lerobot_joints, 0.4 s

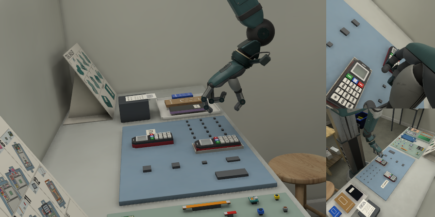R joints -3 80 127 -65 0, 383 34 914, 0 0 -100, 100 6 0, 39, tips 15 10 115, 16 84 116, 6 43 74. Torso joints 951. Camera 462 1191 1249, 8 -96 -26, -99 -5 -9
{"j1.pos": -3.3, "j2.pos": 80.4, "j3.pos": 127.1, "j4.pos": -64.8, "j5.pos": 0.2, "grip.pos": 41, "thumb_x.pos": 15.3, "thumb_y.pos": 9.5, "thumb_z.pos": 115.4, "index_x.pos": 15.5, "index_y.pos": 84.3, "index_z.pos": 116.1, "middle_x.pos": 6.4, "middle_y.pos": 43.4, "middle_z.pos": 73.9, "t1.pos": 950.8}

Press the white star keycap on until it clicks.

{"done": true}
